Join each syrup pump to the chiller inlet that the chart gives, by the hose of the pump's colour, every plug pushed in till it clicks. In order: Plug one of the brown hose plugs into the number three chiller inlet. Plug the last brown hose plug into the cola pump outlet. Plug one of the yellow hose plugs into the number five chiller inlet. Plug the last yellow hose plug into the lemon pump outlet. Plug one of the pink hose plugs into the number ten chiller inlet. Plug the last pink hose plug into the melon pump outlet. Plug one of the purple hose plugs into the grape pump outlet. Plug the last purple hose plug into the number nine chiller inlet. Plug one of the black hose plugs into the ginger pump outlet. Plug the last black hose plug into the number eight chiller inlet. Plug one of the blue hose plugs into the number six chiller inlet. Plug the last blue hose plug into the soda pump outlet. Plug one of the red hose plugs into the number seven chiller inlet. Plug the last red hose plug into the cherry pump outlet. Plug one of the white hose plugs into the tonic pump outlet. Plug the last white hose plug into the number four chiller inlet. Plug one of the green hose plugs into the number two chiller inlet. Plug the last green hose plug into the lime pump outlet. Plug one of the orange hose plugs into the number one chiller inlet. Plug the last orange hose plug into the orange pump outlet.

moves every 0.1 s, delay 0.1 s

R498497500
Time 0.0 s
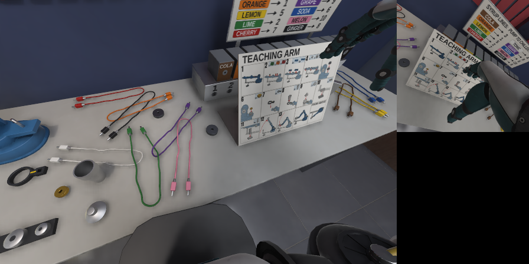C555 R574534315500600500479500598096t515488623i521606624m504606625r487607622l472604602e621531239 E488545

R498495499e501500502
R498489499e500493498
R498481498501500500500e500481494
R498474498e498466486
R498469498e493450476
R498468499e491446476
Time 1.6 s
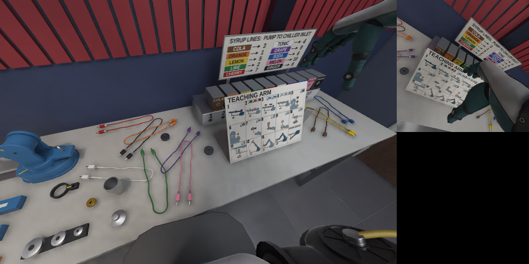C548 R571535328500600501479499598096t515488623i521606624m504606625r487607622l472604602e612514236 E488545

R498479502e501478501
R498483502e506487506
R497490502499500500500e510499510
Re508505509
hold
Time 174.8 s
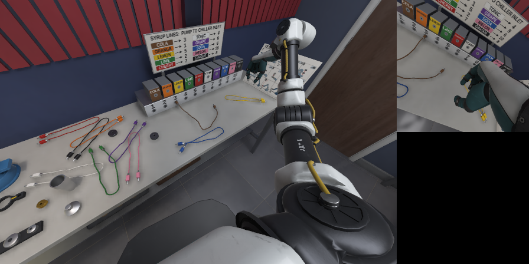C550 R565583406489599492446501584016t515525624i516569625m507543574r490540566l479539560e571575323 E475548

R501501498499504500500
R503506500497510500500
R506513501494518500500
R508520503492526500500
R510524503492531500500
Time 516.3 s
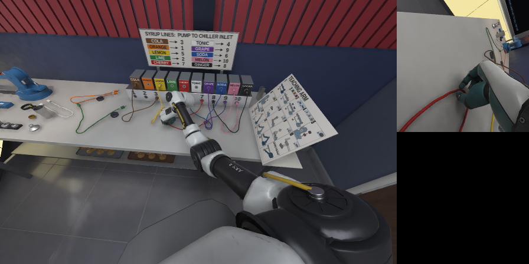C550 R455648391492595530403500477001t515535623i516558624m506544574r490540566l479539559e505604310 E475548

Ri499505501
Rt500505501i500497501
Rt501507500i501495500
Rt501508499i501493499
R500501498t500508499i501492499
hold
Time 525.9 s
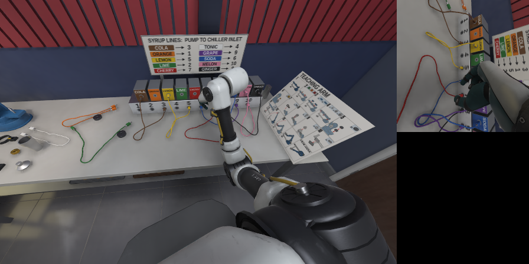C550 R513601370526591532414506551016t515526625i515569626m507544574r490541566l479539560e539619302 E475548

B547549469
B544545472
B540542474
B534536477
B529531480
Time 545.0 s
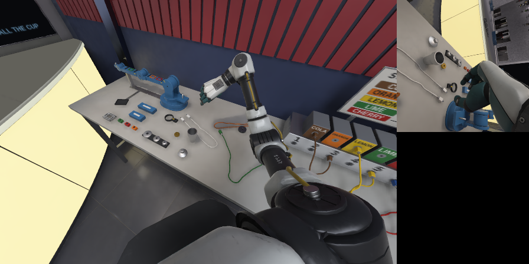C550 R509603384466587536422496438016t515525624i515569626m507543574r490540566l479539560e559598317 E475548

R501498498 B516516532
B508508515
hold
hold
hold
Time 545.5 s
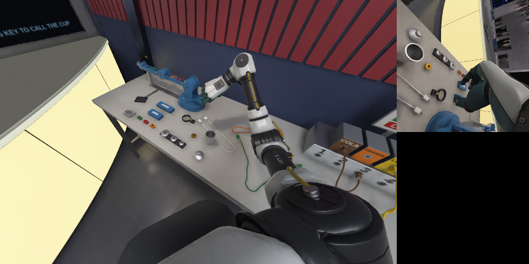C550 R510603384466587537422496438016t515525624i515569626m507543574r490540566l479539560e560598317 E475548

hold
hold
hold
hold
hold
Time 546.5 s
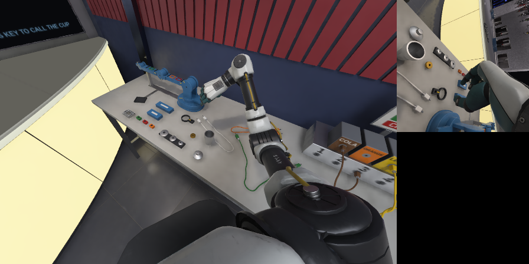C550 R509606387465586537421495438016t515525624i515569626m507543574r490540566l479539560e558598318 E475548

R505552529507505505500
R506560530509505503500
R506559526511504501500
R503548516509503500500
R500534506
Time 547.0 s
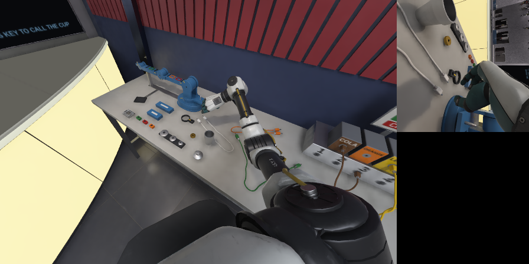C550 R511633401464578550418498443016t515525624i515569626m507543574r490540566l479539560e554603315 E475548

R498516500503501500500
hold
R500498499
hold
hold
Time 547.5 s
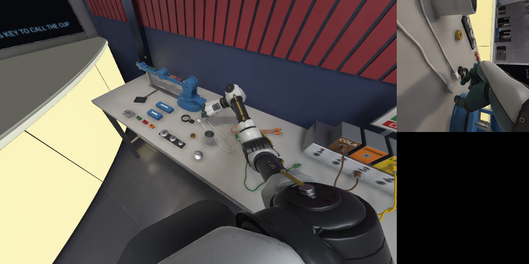C550 R511640403464576554417500444016t515525624i515569626m507543574r490540566l479539560e553605314 E475548

hold
R500504498
R500511497500501500500
R500516497
R500514498
R500510499
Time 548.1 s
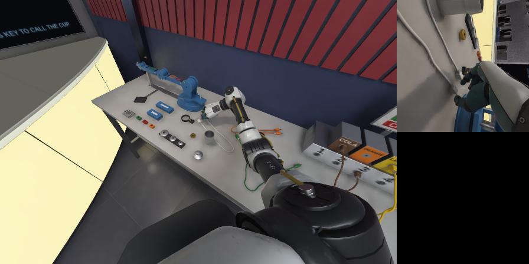C550 R511644402465577554416500445016t515525624i515569626m507543574r490540566l479539560e552606313 E475548

R500506498
hold
R499499498
R499498499
hold
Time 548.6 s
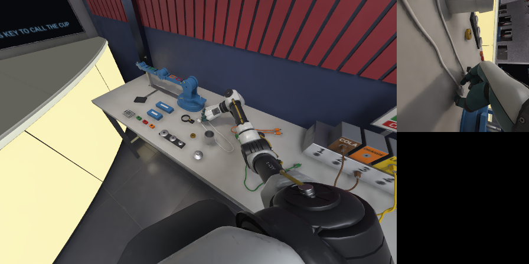C550 R511648402465577554416500445016t515525624i515569626m507543574r490540566l479539560e552607313 E475548

hold
Rt500504500i500494500
hold
Ri500494500
Rt500503500i501494500
Rt500503500i501494500
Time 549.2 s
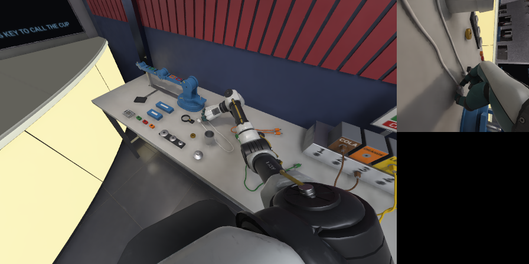C550 R511648402465577554416500445009t515529624i515563626m507543574r490540566l479539560e551607313 E475548

Rt500503501i501494500
Rt500504500i501493499
Rt500506498i501492497r500501499
Rt502519492i504480491m500500497r500500498l500500498
Rt503525490i505476489r500500497
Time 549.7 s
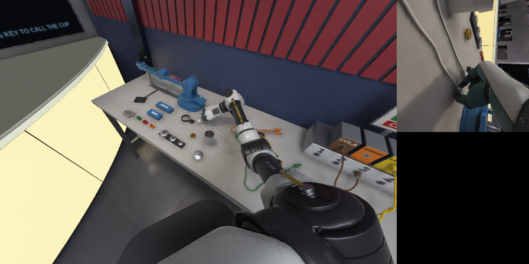C550 R511648402465576554416500445005t515531625i516558626m507543574r490540566l479539560e552607313 E475548

Rt502520493i501481491m500500497r500500497l501500497
Rt505522492i501477489m500500497r500500497
Rt504516495i503485494m500500497r500500497l501500497
Rt504515495i503486494m500500497r500500497
Ri502486495m500500497r500500497l500500498
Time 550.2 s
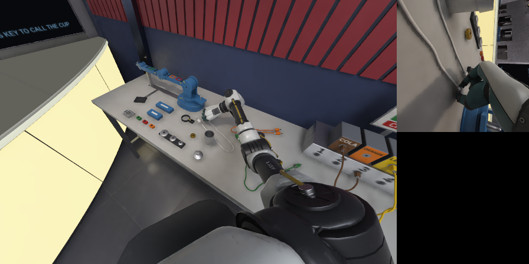C550 R511648402465577554416500445003t514532624i516556625m507543570r491540562l480539556e551607313 E475548

R499497498m500500497r499500497l500500498
R499488498
R500477499500499499500i503485494m500500497r500501498l500501498
R502464498501497499500
R504455498502495499500
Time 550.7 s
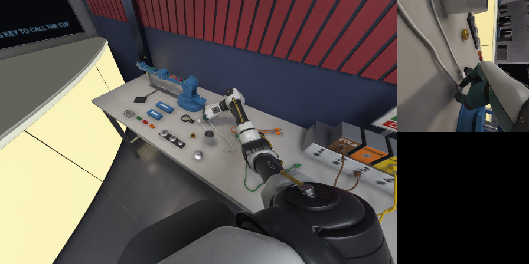C550 R511644402465577554417500445003t516532624i516557626m507544565r490540558l479540552e552606313 E475548

R505451497502494499500t501514495m500501499r499502499l500501499
R505450497503494498500t502518494i503482492
R506452497504495498500t502516494i502484493m500501499
R506451497504495498500t502515495i500485494r500502499l500501500
R506451497505496498500
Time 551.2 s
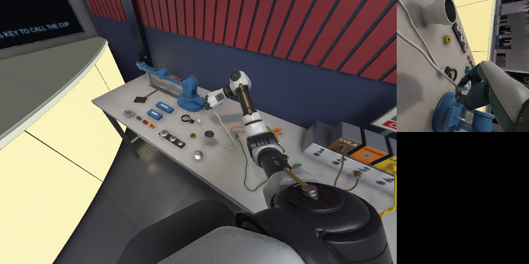C550 R513624402462575554421504438003t516532624i520556625m507544563r490542556l478541551e556600317 E475548

R505452497506496498500i502486495
R505451497507497498500
R505452496507497498500
R504452496508498498500
R504451496508498498500
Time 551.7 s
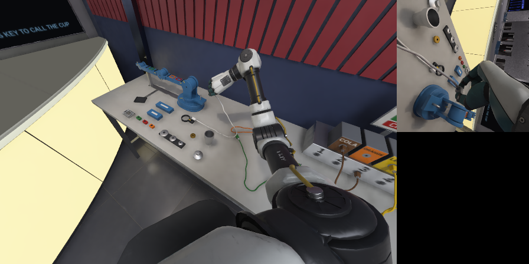C550 R517598401461571559426515434004t516533623i517557626m507545562r490543556l478542551e560593320 E475548

R503452495509499499500
R503452495509500499500
R502453494510500499500
R502452494510500499500
R502452494511501500500
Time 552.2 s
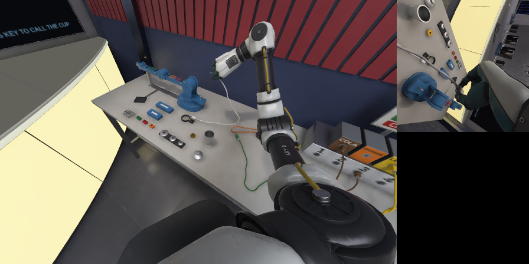C550 R518574400462562569428526436004t516533623i517557626m507545562r490543556l478542551e562585324 E475548

R502452494511501501500
R501452494512501502500t503514496i501485494
R501452494512502502500
R500452494512503503500
R499453493512503504500
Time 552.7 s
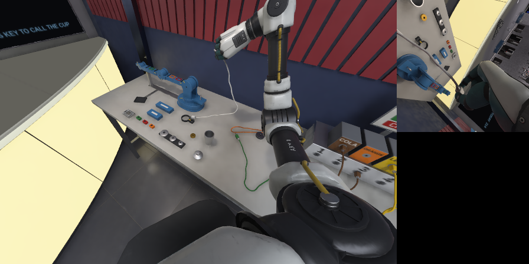C550 R520550398463546580426537444004t517533624i516557625m507545562r490543556l478542551e563577326 E475548

R498453493512502504500
R498453493512502505500
R497453494512502506500
R496453494513503508500
R495453495513503509500
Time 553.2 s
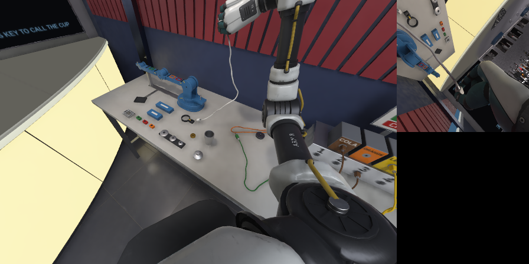C550 R519527396464526589421541455004t517532624i516557625m507545562r490543556l478542551e562570329 E475548

R494454494513502509500t500514495
R493453495512502510500
R492453494512501511500
R492454494512501511500
R490455492513501511500
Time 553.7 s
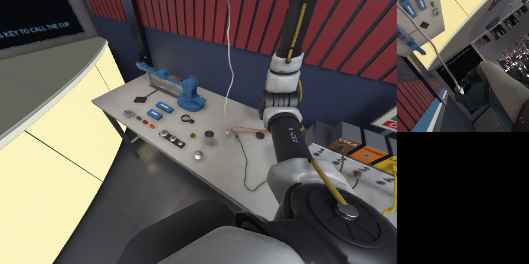C550 R517505394465503594413537466004t517533624i516557625m507545562r490543556l478542551e557564331 E475548

R488455491512500512500
R485456490511499513500
R482457490511498514500
R478459490511498515500
R475461490509497516500
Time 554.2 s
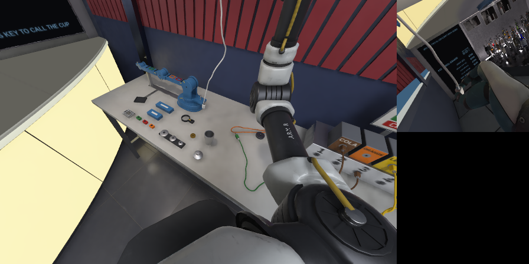C550 R511481390467475591407522472004t517533624i516557625m507545562r490543556l478542551e549560333 E475548

R473462491508496516500t500517494i504481492
R474467492507495515500t499516495i503483493
R477473494506496513500
R486484495503497508500t503519494i500480491
Rt505522491i504477489
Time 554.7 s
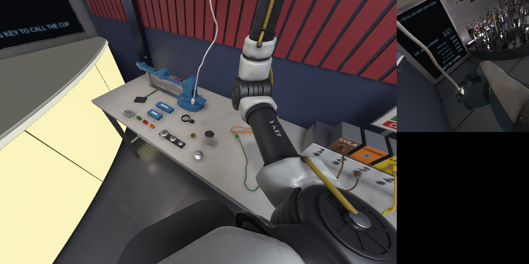C550 R500464387470457585405503468003t514533623i518557626m507545562r490543556l478542551e535557335 E475548

Rt505521492i504479490
R500499498t503514496i502486495l500500499
hold
hold
R498498498i503485494
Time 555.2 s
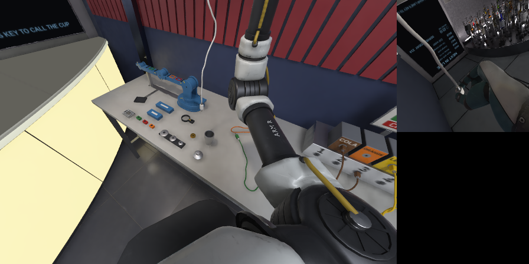C550 R498462387470454584406499466004t515532624i516557625m507545562r490543555l478542550e533557335 E475548

B498500500
B494498499
B489496498
B483494497
B478492497
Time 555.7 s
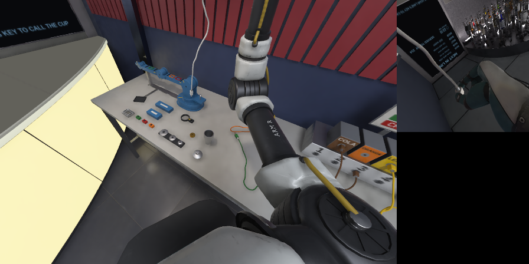C550 R498462387470455584406499466004t515532624i517557625m507545562r490544555l478542550e534557334 E475548

B472490496
B468488495
B463487494
B458486494
Rt503515495l501500501 B453484493
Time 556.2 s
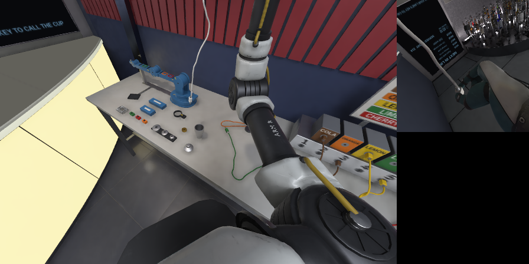C550 R498462386470454584406499466004t515532624i517557625m507545562r490544555l478542550e534557334 E475548

B450482493
B447481492
B444481492
B441480491
B439479491
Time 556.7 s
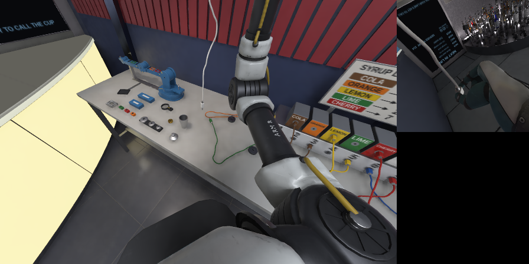C550 R498462387470454584406499466004t516532624i517557625m507545562r490544556l478542551e533557334 E475548

B437478490
B436478490
B435478490
B436478491
B436478491
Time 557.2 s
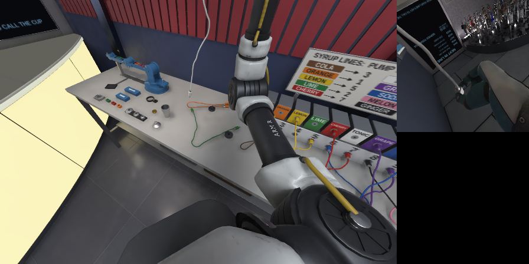C550 R498462387470454584406499466004t516532624i517557625m507545562r490544556l478542551e533557335 E475548

B437478491
B438478490
B440479491
B443480491
B445481492
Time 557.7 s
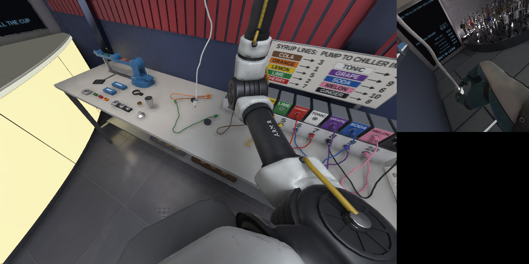C550 R497462387470454584406499466004t516532624i517557625m507545562r490544556l478542551e532557335 E475548

B448482492
B452484493
B456485493
B461486494
B465487495
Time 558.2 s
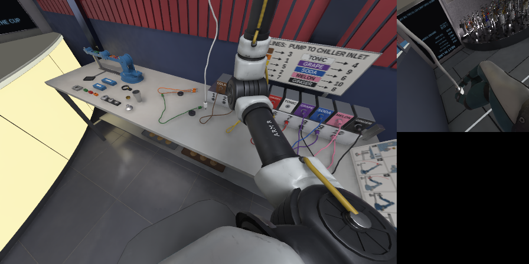C550 R497462387470454584406499466004t516532624i517557625m507545562r490544556l478542551e532557335 E475548

B470489496
B475491496
Rt503515495i501486495 B480493497
B485495498
B491497499
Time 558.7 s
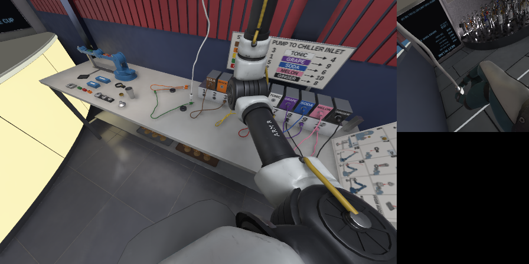C550 R497462387470454584406499466004t516532624i517557625m507545562r490544556l478542551e532557335 E475548

hold
hold
hold
hold
hold
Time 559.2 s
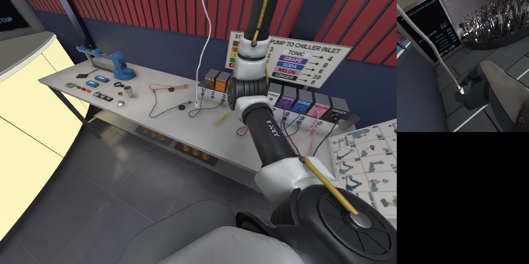C550 R497462387470454584406499466004t517533624i516557626m507545562r490544556l478542551e532557335 E475548

hold
hold
hold
hold
Rt501514495i503485494
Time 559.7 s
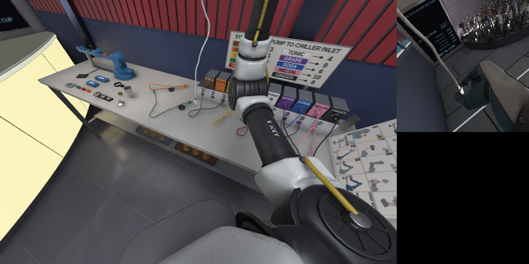C550 R498462387470454584406499466004t517533624i516557626m507545562r490544556l478542551e533557335 E475548

hold
hold
hold
hold
hold
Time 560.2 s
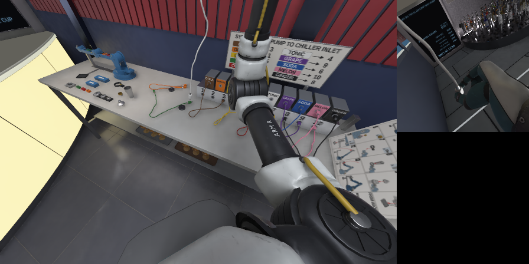C550 R497462387470454584406499466004t517532624i517557625m507545562r490544556l478542551e533557335 E475548

hold
hold
Rt500514495
hold
hold
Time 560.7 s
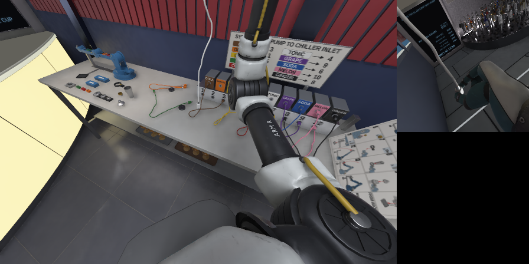C550 R498462387470454584406499466004t517532624i517557625m507545562r490544556l478542551e533557335 E475548

hold
hold
hold
hold
hold
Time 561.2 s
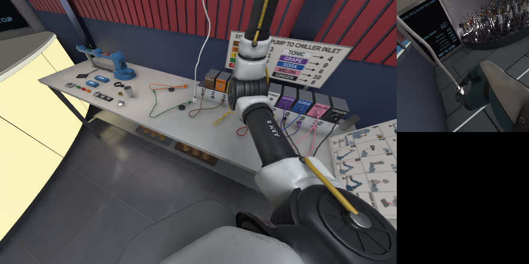C550 R497462387470454584406499466004t516532623i517557625m507545562r490544556l478542551e533557334 E475548

hold
hold
hold
hold
hold
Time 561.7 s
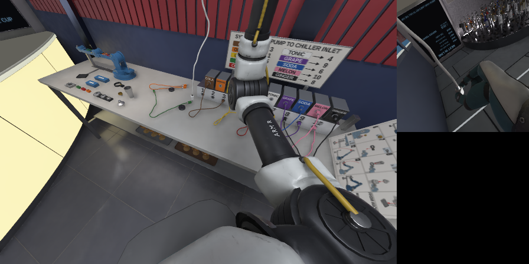C550 R497462387470454584406499466004t516532623i517557625m507545562r490544556l478542551e533557334 E475548

hold
hold
hold
hold
hold
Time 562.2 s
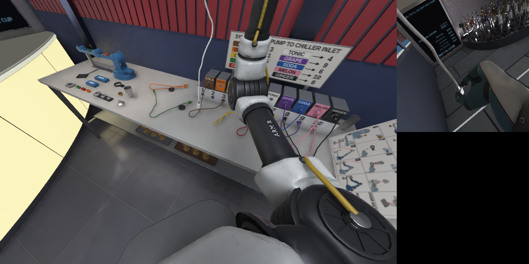C550 R497462387470454584406499466004t516532623i517557625m507545562r490544556l478542551e533557334 E475548

hold
hold
hold
hold
hold
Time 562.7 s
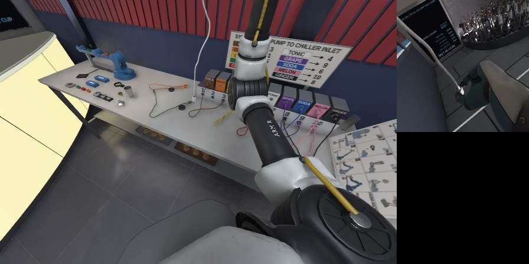C550 R497462387470454584406499466004t516532623i517557625m507545562r490544556l478542551e533557334 E475548

hold
R498507499498500498500
R497517502496500496500
R496529504493501494500
R495535505491501492500
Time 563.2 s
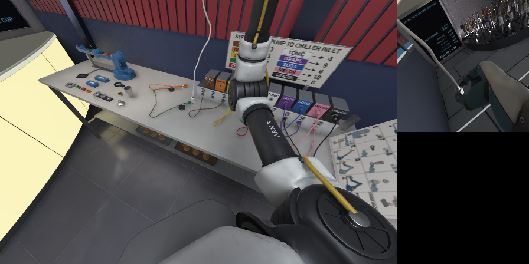C550 R497465388469457585406501466004t516532623i517557625m507545562r490544556l478542551e534559335 E475548

R494540506489501491500
R495540506489501491500t501516495i502484493
R497540505489501492500t502519493i503480491
R498539504489501492500t502518494i503482492
R500535503490502493500t502520493i504481492
